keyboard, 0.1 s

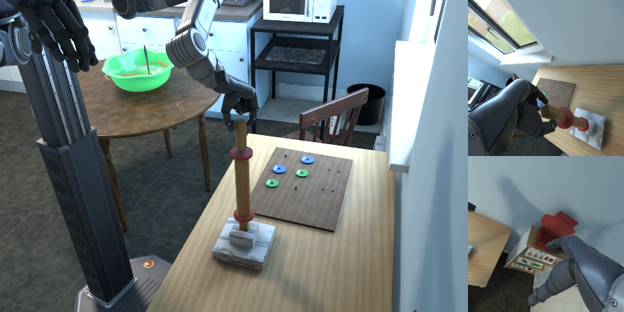R -264 214 606, 0 100 0, 84 0 -54, 96, tips 15 -12 123, 21 106 124, 4 106 125, -13 107 122, -28 104 102. L -4 512 896, 0 100 0, -87 0 -49, 22, tips 15 -21 124, 15 -73 125, 6 -43 74, -10 -40 66, -21 -39 60. Base. Camera 933, -2 56 83, 100 4 0

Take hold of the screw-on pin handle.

L> e1 x7
